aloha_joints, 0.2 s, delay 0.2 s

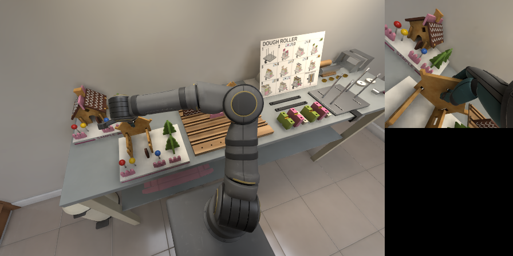R joints 30 45 90 106 -86 69 85, 468 242 986, 3 3 -100, 100 -1 3, 3, tips 13 31 104, 17 46 106, 3 47 105. Torso joints 503. Base. Head -18 52. Camera 11 136 1468, 59 -19 -79, -31 -95 0
[0.520, 0.792, 1.573, 1.854, -1.493, 1.206, 1.476, 0.04, 0.013, 0.031, 0.104, 0.017, 0.046, 0.106, 0.003, 0.047, 0.105, 0.503, 0.000, 0.000, 0.000, -0.314, 0.907]

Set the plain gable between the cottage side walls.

[0.512, 0.796, 1.548, 1.873, -1.513, 1.187, 1.501, 0.01, 0.016, 0.045, 0.099, 0.017, 0.036, 0.102, 0.003, 0.043, 0.103, 0.503, 0.000, 0.000, 0.000, -0.313, 0.907]
